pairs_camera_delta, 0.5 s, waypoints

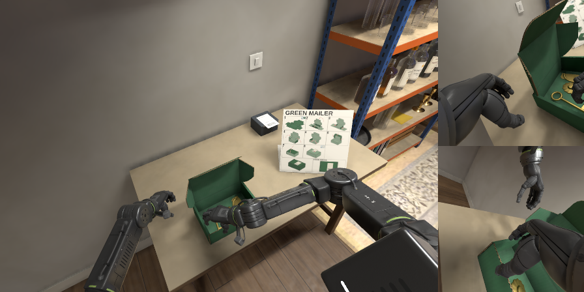R -12 291 841, -14 66 73, -90 -40 19, 59, tips 12 3 105, 16 70 105, 4 80 105, -11 76 102, -23 75 92. L -170 221 844, 35 58 74, 5 77 -63, 44, tips 13 -11 104, 17 -68 105, 3 -68 105, -10 -68 102, -23 -70 92. Base. Camera 1672, -8 -73 -68

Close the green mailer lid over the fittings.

R: position x=+101 y=-67 z=+23 rotation rx=-6.7 ry=+7.8 rz=+6.3 grip=-7 thumb thumb_x=+0 thumb_y=+4 thumb_z=+0 index index_x=+1 index_y=+1 index_z=+0 middle middle_x=-1 middle_y=-6 middle_z=+0 ring ring_x=+0 ring_y=-3 ring_z=+0 little little_x=+0 little_y=+0 little_z=+0 | L: position x=+1 y=+0 z=+0 rotation rx=-0.1 ry=+0.0 rz=+0.0 thumb thumb_x=+0 thumb_y=-1 thumb_z=+0 index index_x=+1 index_y=+1 index_z=+0 middle middle_x=+0 middle_y=+1 middle_z=-1 ring ring_x=+0 ring_y=-1 ring_z=+0 | base forward=+0 left=+0 turn_left=+0.0
